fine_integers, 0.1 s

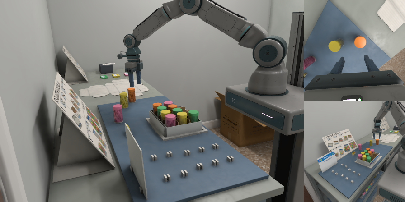R 489 -473 131, 0 1 -100, -72 -69 -1, 62. Camera 827 777 467, -30 -90 -32, -94 34 -5
48942,-47298,13124,-28825,12279,82,6212

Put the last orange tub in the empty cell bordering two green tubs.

49941,-51194,13011,-28821,12418,-48,6212
